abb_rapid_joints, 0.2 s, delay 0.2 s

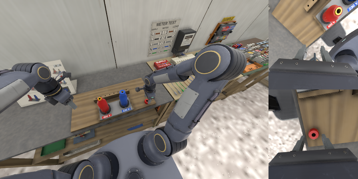R joints 1 17 -4 121 -28 43 -71, 368 -255 72, 0 0 -100, 100 -5 0, 56. L joints -7 4 6 103 -20 78 -28, 378 216 251, 1 -1 -100, -72 -70 0, 48. Torso joints 530. Base. Camera 43 -26 677, 58 -21 -78, -34 -94 0
T_ROB_R: MoveAbsJ [0.8,17.5,-4.4,121.3,-28.0,42.9,-71.1], vmax, fine, tool0;
T_ROB_R: g_MoveTo 55.5;
T_ROB_L: MoveAbsJ [-7.1,4.2,6.1,103.2,-20.1,77.5,-27.6], vmax, fine, tool0;
T_ROB_L: g_MoveTo 48.3;
Set_torso [530.2];
Set_base [0.0,0.0,0.0];

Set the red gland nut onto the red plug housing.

T_ROB_R: MoveAbsJ [0.7,17.5,-4.4,121.3,-28.1,42.9,-71.1], vmax, fine, tool0;
T_ROB_L: MoveAbsJ [-0.8,0.3,-0.8,102.3,-20.6,77.7,-6.3], vmax, fine, tool0;
Set_base [-0.1,-0.1,0.0];
